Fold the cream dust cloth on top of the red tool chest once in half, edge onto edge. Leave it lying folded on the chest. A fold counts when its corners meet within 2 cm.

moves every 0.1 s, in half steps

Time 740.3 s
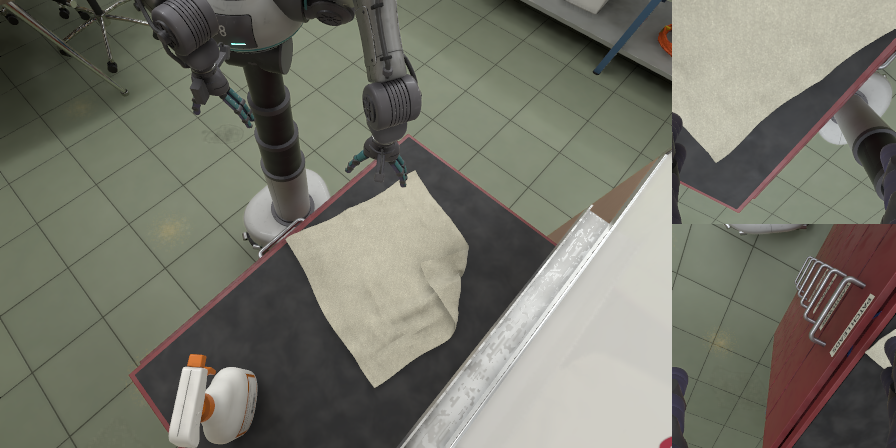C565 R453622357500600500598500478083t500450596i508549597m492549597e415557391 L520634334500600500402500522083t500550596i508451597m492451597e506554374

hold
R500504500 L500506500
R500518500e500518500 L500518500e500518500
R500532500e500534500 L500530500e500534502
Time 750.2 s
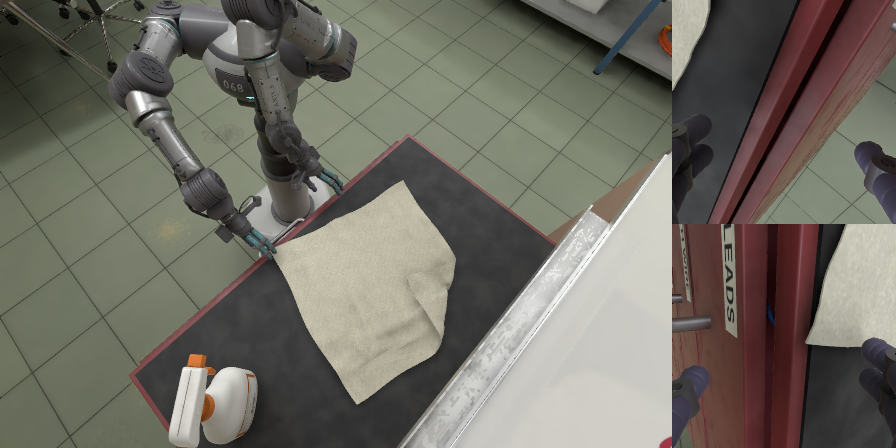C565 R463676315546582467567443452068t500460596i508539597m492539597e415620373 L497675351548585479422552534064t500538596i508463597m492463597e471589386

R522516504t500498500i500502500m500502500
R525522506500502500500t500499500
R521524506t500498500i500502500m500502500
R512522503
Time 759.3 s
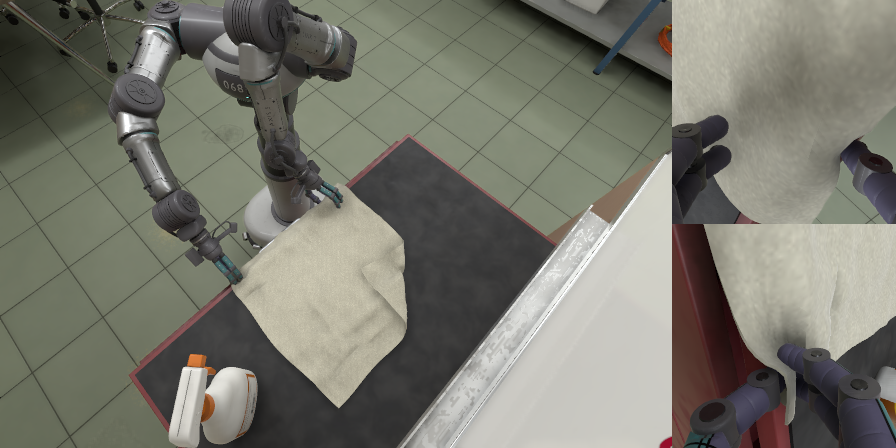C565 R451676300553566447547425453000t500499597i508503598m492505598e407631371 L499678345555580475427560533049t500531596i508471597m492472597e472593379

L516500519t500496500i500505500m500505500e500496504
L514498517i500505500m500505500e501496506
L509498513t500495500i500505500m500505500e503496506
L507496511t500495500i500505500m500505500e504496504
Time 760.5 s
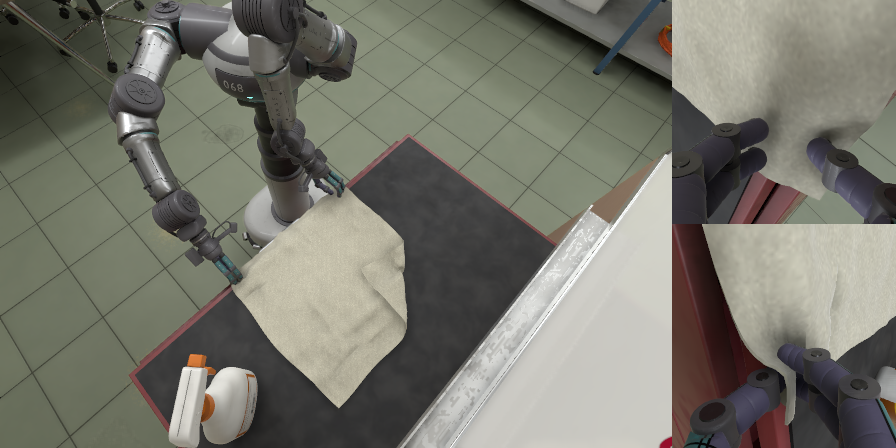C565 R451676300553566447547425453000t500499597i508503598m492505598e407631371 L502677351555580475427560533016t500515596i508488597m492488597e476590380

L500498504t500495500i500505500m500505500e512496497
L498496504t500495500i500506500m500506500e508496499
Lt500495500i500506500m500506500e504498502
L500498502t500495500i500506500m500506500
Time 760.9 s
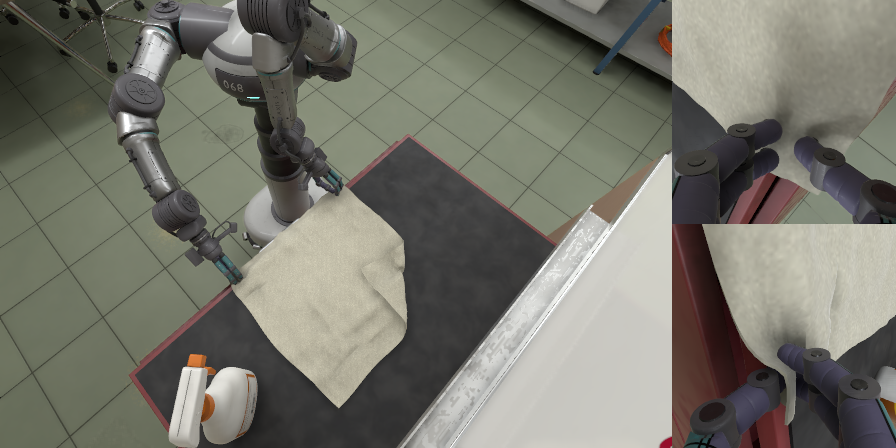C565 R451676300553566447547425453000t500499597i508503598m492505598e407631371 L502676351555580475427560533004t500510596i508494597m492494597e478589379

Lt500495500
Lt500495500
Lt500498499i500503499m500502499
Lt500494497i500506497m500506497
Lt500489494i500509495m500509495
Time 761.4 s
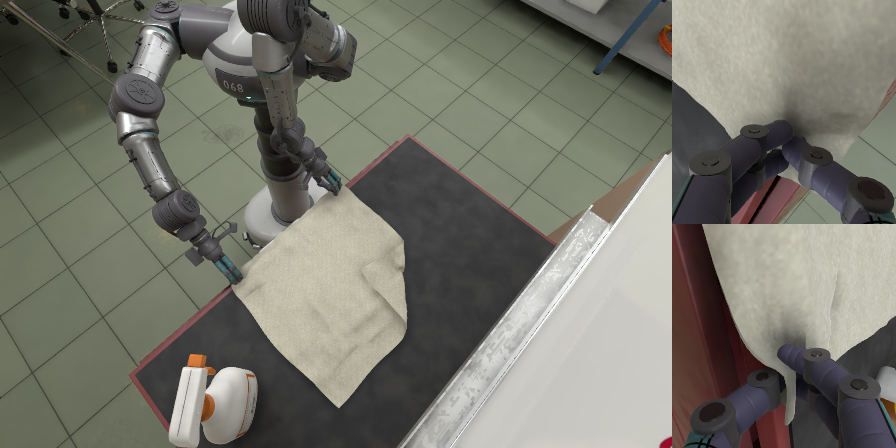C565 R451676300553566447547425453000t500499597i508503598m492505598e407631371 L502676351555580475427560533000t500505596i508499597m492499597e478589380

Lt500487492i500511494m500511494
Lt500495498i500504498m500504498
Lt500499500i500501500m500501500
L502496498502500504500t500501500i500499500m500499500
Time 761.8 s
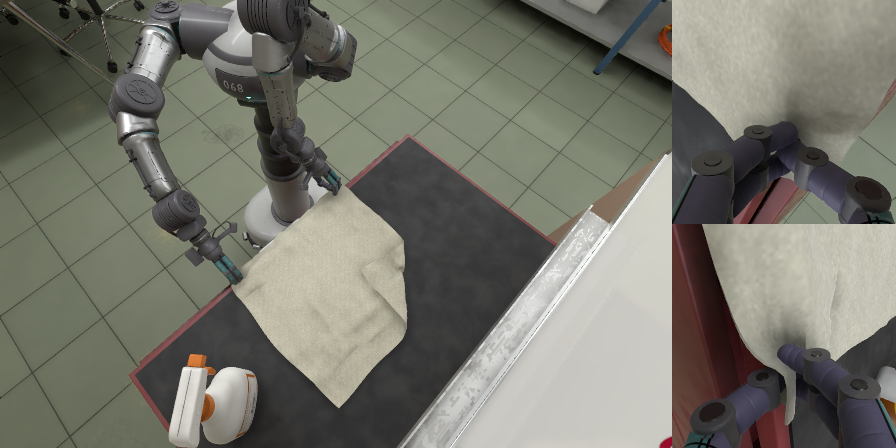C565 R451676300553566447547425453000t500499597i508503598m492505598e407631371 L502676351555580475427560533000t500503595i508500597m492500596e478589380

L502492496505500508500t500501500i500497500m500497500
L503488494505500514500t500505500i500493500m500493500
L505484489508498517500t500502501i500496500m500496501
L505480487510498521500t500505501i500494501m500494501
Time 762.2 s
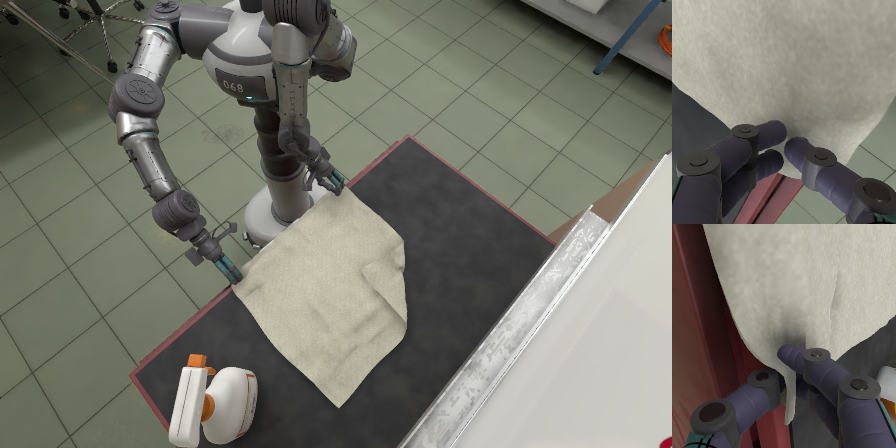C565 R451676300553566447547425453000t500499597i508503598m492505598e407631371 L503673349546587480421550535000t500506596i508495596m492495597e488586379

L507482485510500521500t500502501m500497501
L510486483510500521500t500505500i500494500m500494500
L514490479510500521500t500501500i500499500m500499500
L518496476510500523500t500504500i500496500m500496500
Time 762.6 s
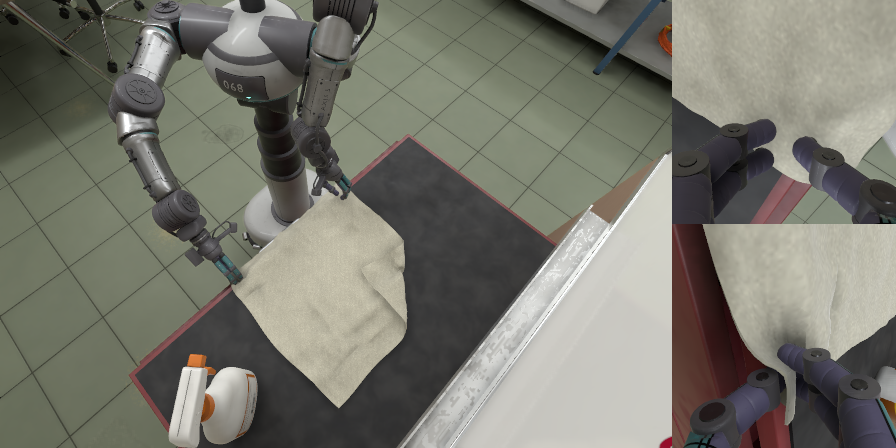C565 R451676300553566447547425453000t500499597i508503598m492505598e407631371 L505671346531594486414534538007t500510596i508491597m492491597e505584379

L520498474510500523500t500501500i500499500m500499500
L519498472510500521500t500505500i500495500m500495500
L519500472510500521500t500501500i500499500m500499500
L520500474510500521500t500504500i500496500m500496500
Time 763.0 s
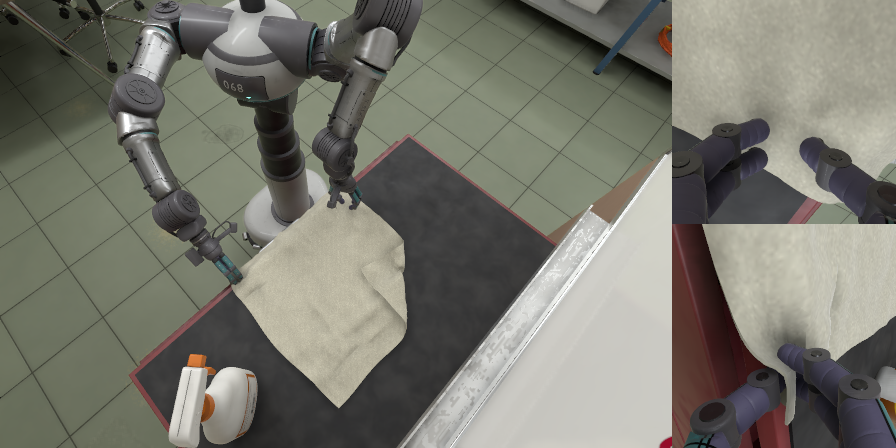C565 R451676300553566447547425453000t500499597i508503598m492505598e407631371 L509671340514599493410516540013t500513596i508488597m492488597e521589377

L520500474510500521500t500501500i500499500m500499500
L518504476510500519500t500504500i500495500m500495500
L514512481507500515500t500501500i500499500m500499500e541536490
L509520487505500510500t500504500i500496500m500496500e525530488
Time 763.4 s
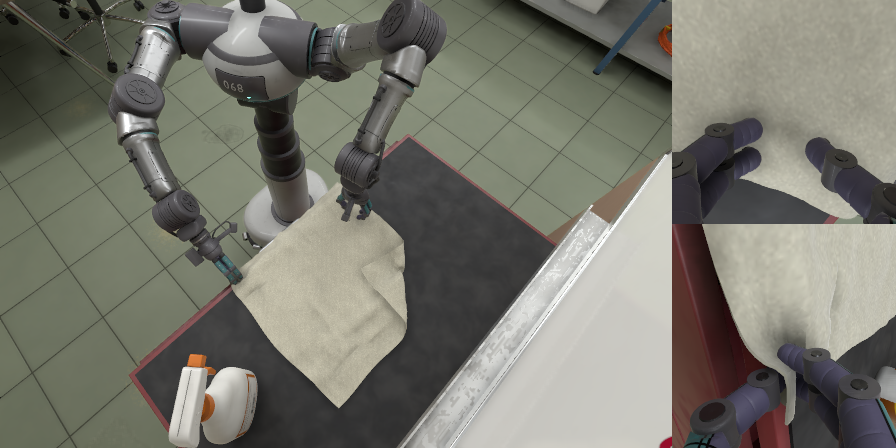C565 R451676300553566447547425453000t500499597i508503598m492505598e407631371 L513672336502600499408502540019t500515596i508485597m492485597e532596376

L506524495t500507500i500494500m500494500
L502520500500500502500t500509500i500491500m500491500
L500514500
L502508496
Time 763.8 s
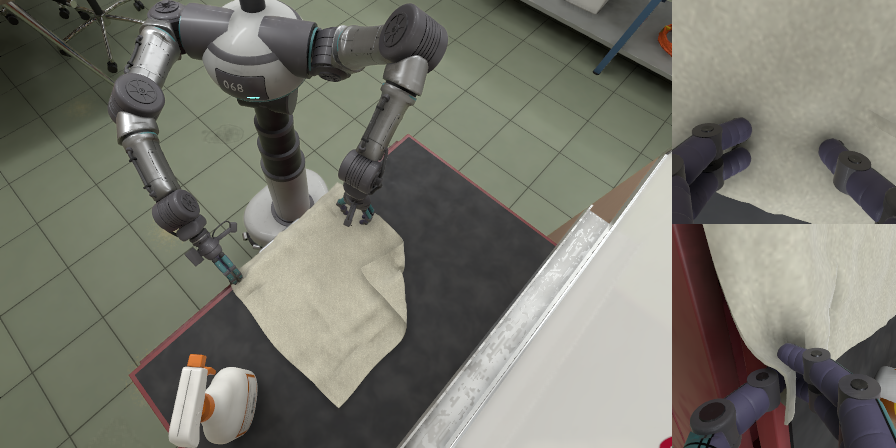C565 R451676300553566447547425453000t500499597i508503598m492505598e407631371 L513676335500600500408500540030t500522596i508480596m492480596e533599374

L505506491t500504500i500495500m500495500
L508506483i500494500m500494500
L514506477t500504501i500493501m500494501
L516506474t500504501i500493501m500493501
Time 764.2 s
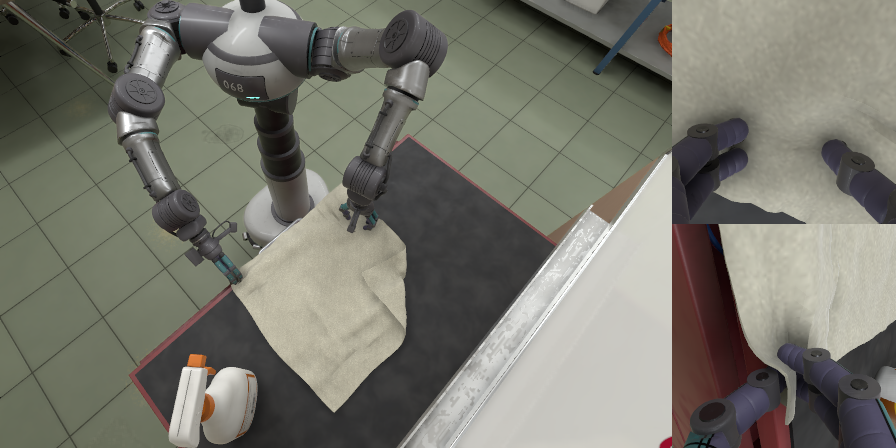C565 R451676300553566447547425453000t500499597i508503598m492505598e407631371 L515676331500600500408500540033t500523596i508479596m492479596e533601373

L514506477i500493501
L510506481t500505500i500493501m500493501
L507504487t500505500i500493501m500493501
L505496493t500505501i500492502m500492502
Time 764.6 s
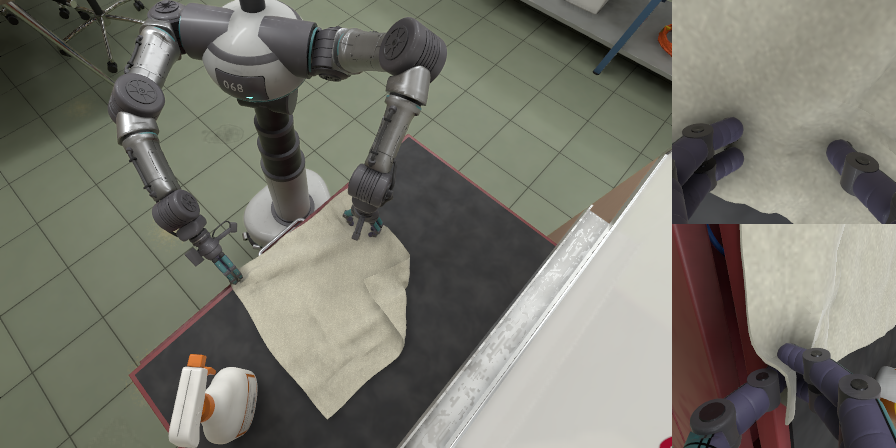C565 R451676300553566447547425453000t500499597i508503598m492505598e407631371 L517676328500600500408500540039t500526596i508476596m492476596e533602371

L502486498t500504501i500493501m500492501
L498470504498500498500t500499500i500497500m500497500
L491462511497500494500t500500499i500501500m500501500
L484470520495500488500t500499500i500502500
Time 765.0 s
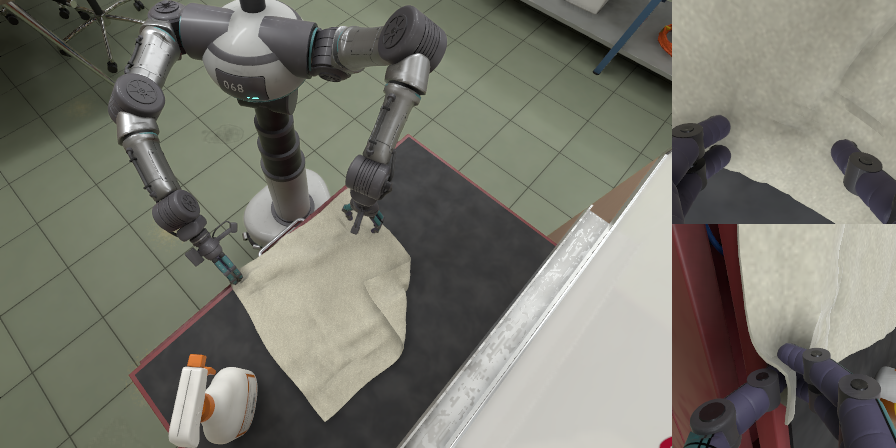C565 R451676300553566447547425453000t500499597i508503598m492505598e407631371 L516670329503600499409503540044t500527596i508471597m492471597e532599374

L479482528492500483500t500503500i500500499m500500499e475466516
L475490534490500481500
L471496537490500479500m500499500
L470498539490500479500t500503500i500497500m500497500
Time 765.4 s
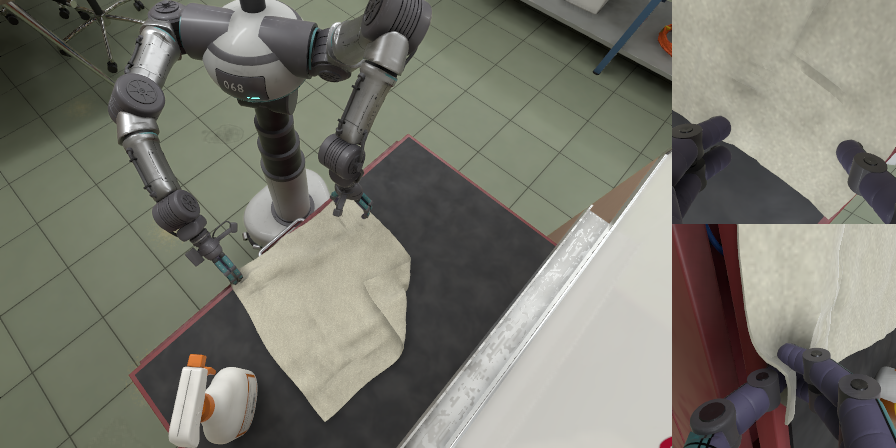C565 R451676300553566447547425453000t500499597i508503598m492505598e407631371 L511668336518598492410520540047t500530596i508471596m492471597e525591377

L470498539490502479500t500501500i500498500m500498500
L472498539490502479500t500504500i500495500m500496500
L471498537490500479500t500501500i500499500m500499500
L471498537490500479500t500505500i500496500m500496500
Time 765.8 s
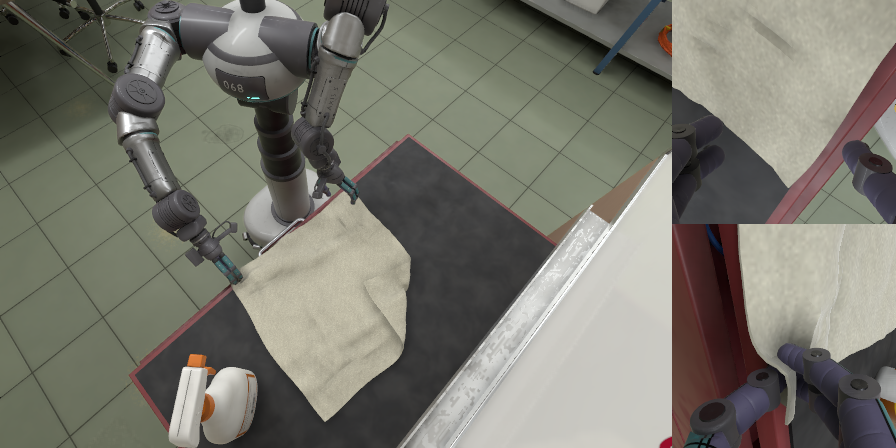C565 R451676300553566447547425453000t500499597i508503598m492505598e407631371 L505668344533593485415537538053t500532596i508468596m492468597e509584379

L471500537490500479500t500501500i500499500m500499500e429486515
L475504534492500481500t500504500i500496500m500496500e431494515
L479510532492500483500t500501500i500499500m500499500e431500513
L484522524495500488500t500504500i500496500m500496500
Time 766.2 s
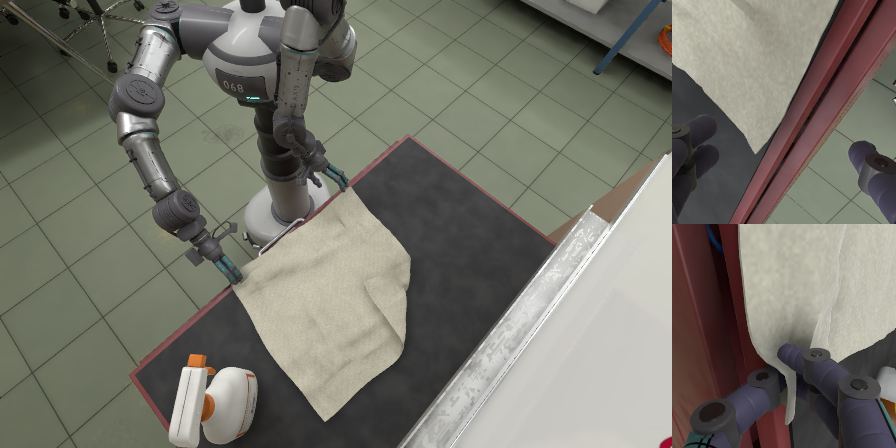C565 R451676300553566447547425453000t500499597i508503598m492505598e407631371 L499669351546586479421550536058t500535596i508466597m492466597e494583382

L489532515497500494500t500505500i500495500m500495500
L495530507
L498522502500500498500
L500512500
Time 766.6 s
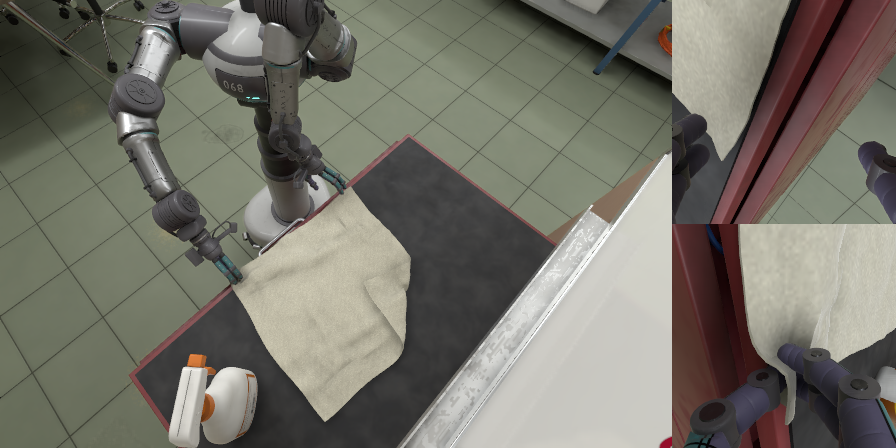C565 R451676300553566447547425453000t500499597i508503598m492505598e407631371 L498675352548585479423552536067t500540596i508461597m492461597e485586380

hold
hold
hold
L502502498498500500500t500501500i500499500m500499500
L505508493498500498500
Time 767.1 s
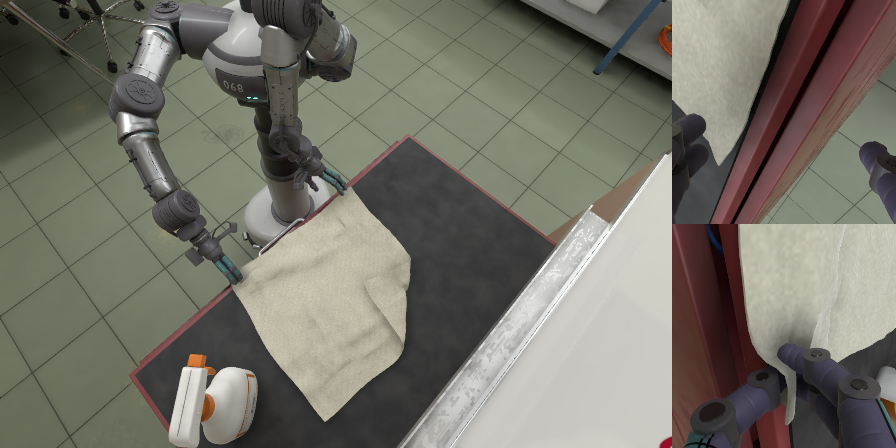C565 R451676300553566447547425453000t500499597i508503598m492505598e407631371 L499676351548585478423553535069t500540596i508461597m492461597e484587379

L509518489t500503500i500497500m500497500
L511524487498498496500t500501500i500499500m500498500
L509524491t500502500i500497500m500497500
L506524495
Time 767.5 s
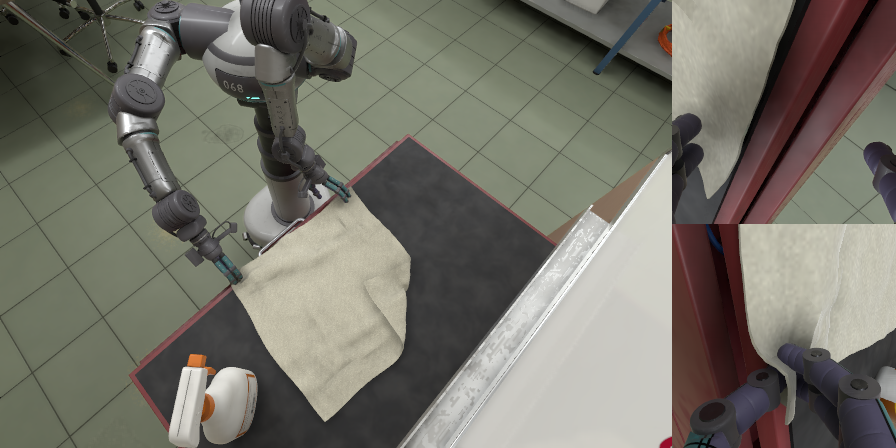C565 R451676300553566447547425453000t500499597i508503598m492505598e407631371 L501681349550584478423555534073t500543596i508458597m492458597e479591376

L504518498
L502510500t500498500i500502500m500502500
L502504500t500495501i500504501
L504500500t500490501i500508502m500508502
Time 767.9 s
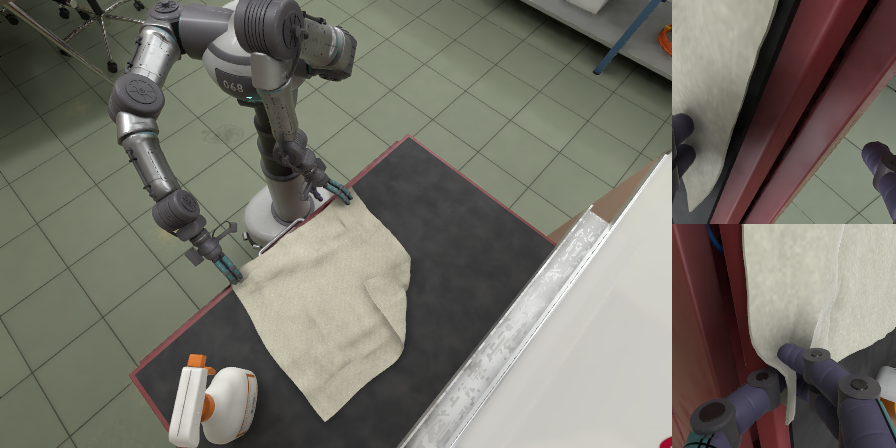C565 R451676300553566447547425453000t500499597i508503598m492505598e407631371 L501683349550584477424555534073t500540597i508456596m492455596e477594375

Lt500498500i500505501m500505501e512498495
L500498504t500499499i500506500m500507500
L499498506m500506500
L499498506i500506500m500506500
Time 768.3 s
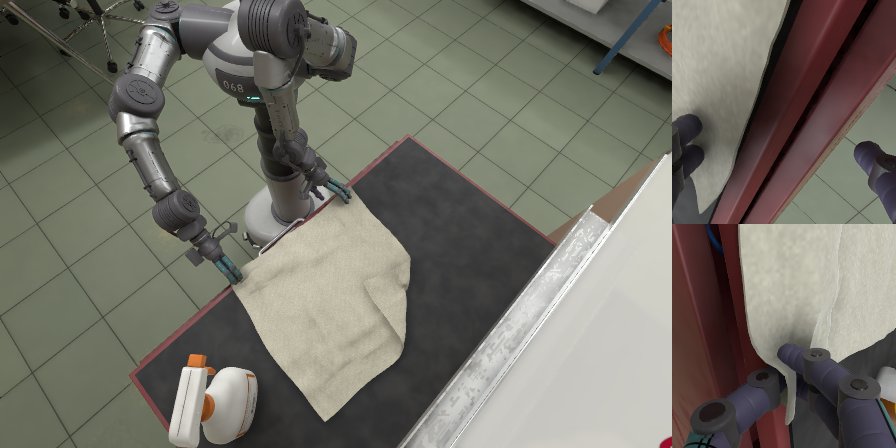C565 R451676300553566447547425453000t500499597i508503598m492505598e407631371 L501682349550584477424555534067t500538596i508460596m492460596e478593375

R500498500 L499498506t500499500i500507501m500507501
L497496506t500497500i500507501m500507501
Lt500493500i500507501m500507501
L498496504t500491500i500507500m500506500
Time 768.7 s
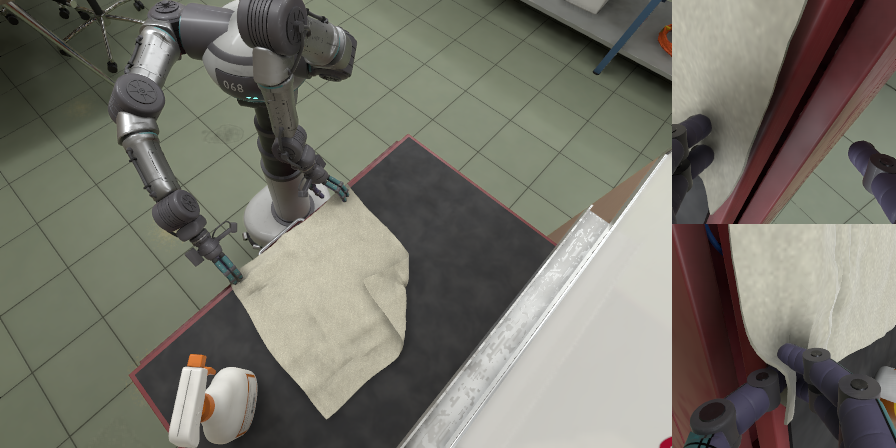C565 R451676300553566447547425453000t500499597i508503598m492505598e407631371 L501681350550584477424555534059t500534596i508464597m492464596e478592376

L499496506m500506500
L499498506t500494500i500506500m500507500
L499498506t500495500i500506500m500506500
L498498504i500506501m500506501
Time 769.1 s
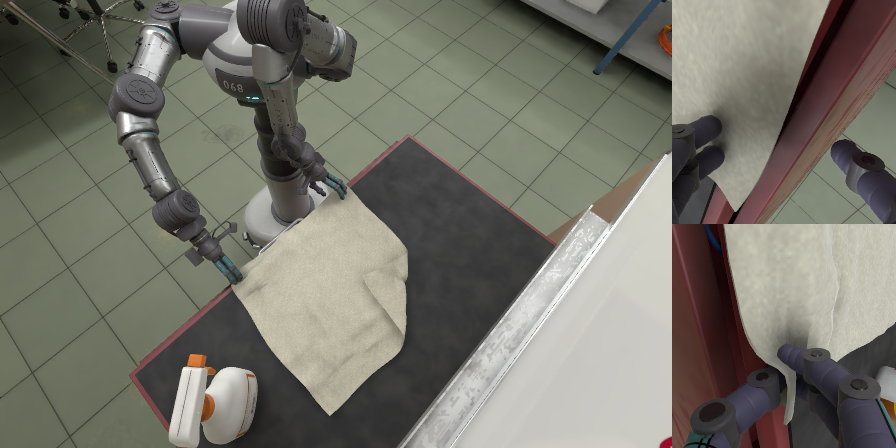C565 R451676300553566447547425453000t500499597i508503598m492505598e407631371 L500681352550584478423555534046t500526596i508468596m492469596e478591377

L498498502t500502500i500506501m500506501
Lt500502500m500506500
Lt500499500i500505500m500505500
Lm500505500
Lm500505500
Li500505500
Lt500498500m500505500
L500500502t500497500
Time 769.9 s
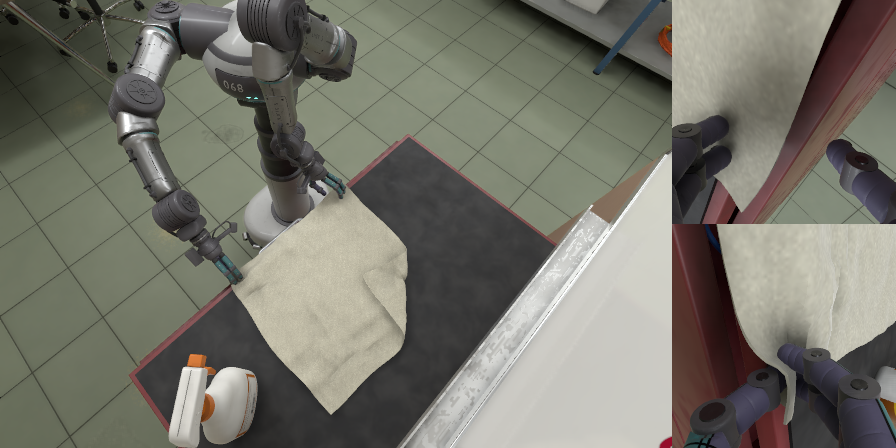C565 R451676300553566447547425453000t500499597i508503598m492505598e407631371 L500680352550584477424555534043t500525596i508471597m492471597e478591377

L498500504t500496500i500506500
L500498504t500496500i500509500m500505500
L504498500t500495500i500506500m500506500
L506498497t500495500i500508500
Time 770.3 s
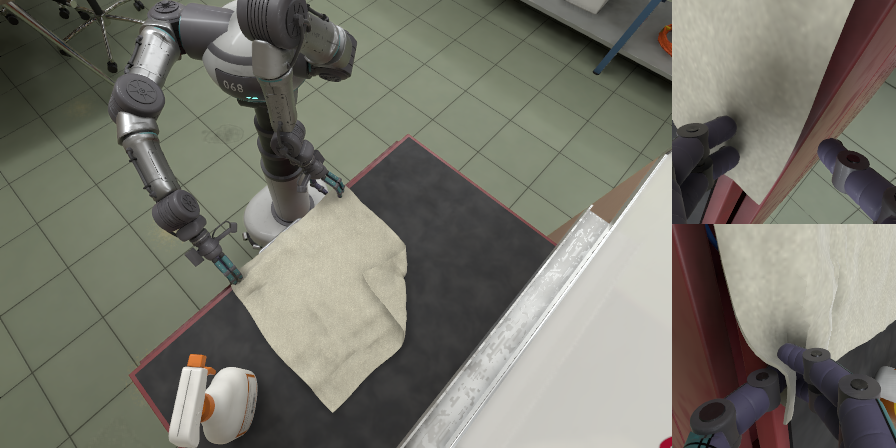C565 R451676300553566447547425453000t500499597i508503598m492505598e407631371 L500680352550584477424555534034t500520596i508474597m492476597e478591378

L506498497t500495500i500510500m500506500
L506498497t500495500i500511500m500508500
L506498497t500495500i500511500m500506500
L506498499t500496500i500511500m500505500
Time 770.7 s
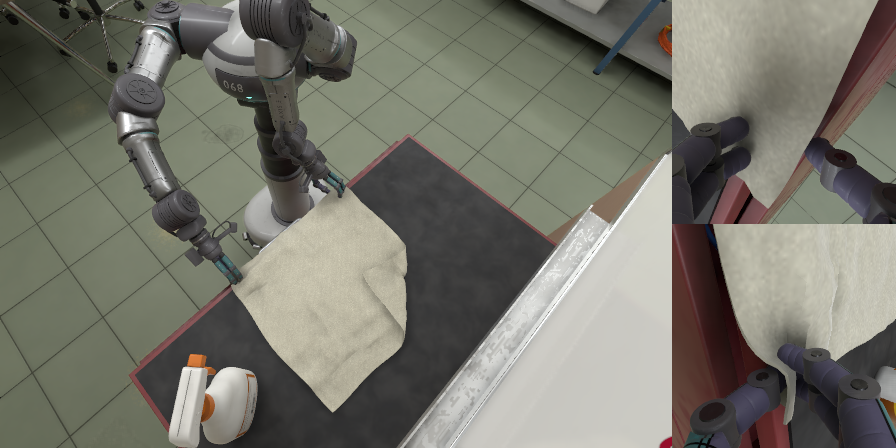C565 R451676300553566447547425453000t500499597i508503598m492505598e407631371 L501679352550584477424555534023t500514596i508480597m492481597e479590378

Lt500496500i500502500m500506500
L502498502t500496500i500500499m500505500
L502496504t500495500m500505500
L502496504t500495500m500506500
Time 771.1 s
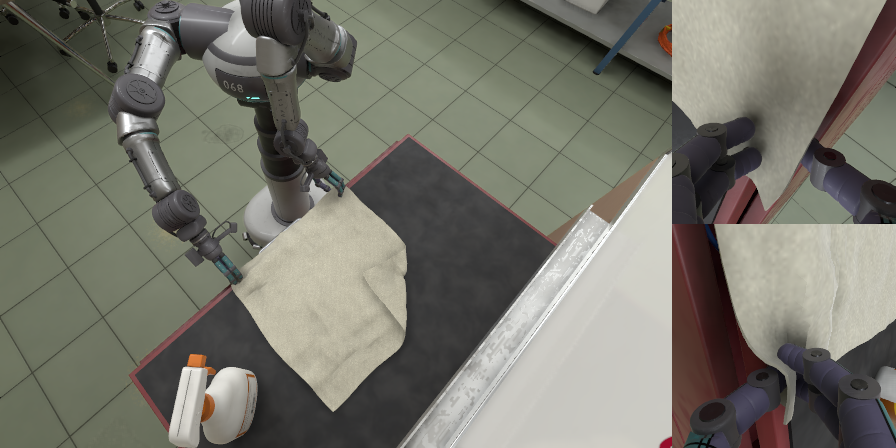C565 R451676300553566447547425453000t500499597i508503598m492505598e407631371 L502678352550584477423555534015t500510596i508482597m492486597e480589378

L500494502t500495500m500505500
L498494502t500495500m500506500
L498496502t500495500m500506500
L498498502t500495500m500506500
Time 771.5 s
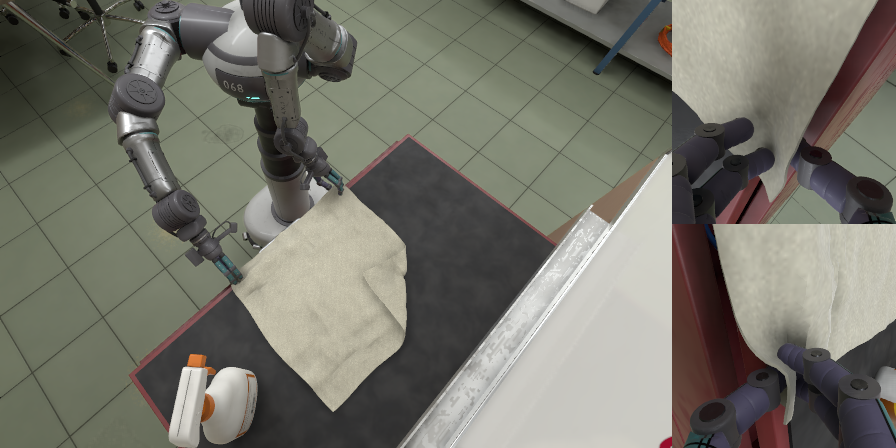C565 R451676300553566447547425453000t500499597i508503598m492505598e407631371 L502677352550584478423555534007t500505596i508481597m492491597e480588379

L498498502t500495500m500506500
L498498502t500495499m500507499
Lt500496499m500508499
Lm500509498
